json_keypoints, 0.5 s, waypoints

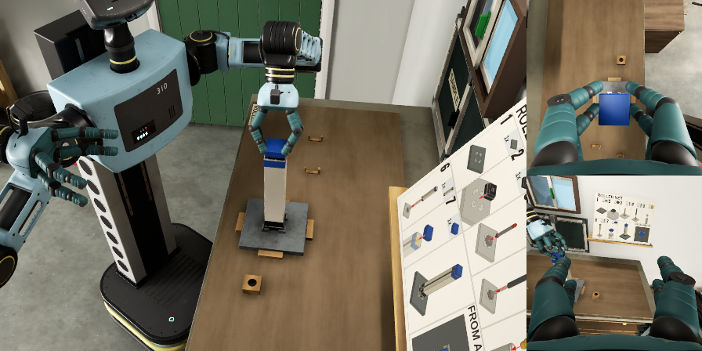R 352 -299 445, 85 49 -19, 51 -85 12, 112, tips 19 -66 131, 19 66 131, -19 66 131, -19 -66 131. L 463 42 304, 26 -43 -86, -86 -50 0, 29, tips 18 22 131, 19 -22 131, -19 -28 132, -19 28 132. Base. Camera 919 -571 993, -44 55 -71, 79 62 -1
{"right": {"points": [249.5, -357.0, 467.6, 318.2, -242.7, 436.7, 385.5, -354.8, 452.6], "thumb": [18.6, -65.9, 131.2], "index": [18.6, 65.7, 131.2], "middle": [-18.6, 65.7, 131.2], "ring": [-18.6, -65.7, 131.2]}, "left": {"points": [432.2, 93.3, 407.5, 441.9, 29.3, 303.6, 484.0, 53.8, 303.9], "thumb": [18.5, 22.5, 131.2], "index": [18.6, -22.4, 131.2], "middle": [-18.6, -27.6, 132.0], "ring": [-18.6, 27.9, 131.9]}, "base": [0.0, 0.0, 0.000]}

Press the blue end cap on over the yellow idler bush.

{"right": {"points": [248.9, -356.1, 468.0, 317.6, -241.8, 437.1, 384.9, -353.9, 453.0]}, "left": {"points": [431.8, 93.1, 394.9, 441.6, 28.9, 291.0, 483.7, 53.5, 291.3], "thumb": [18.5, 22.8, 131.0], "index": [18.6, -22.2, 131.2], "middle": [-18.6, 10.9, 114.0], "ring": [-18.6, -12.6, 112.9]}, "base": [0.3, -0.4, 0.000]}
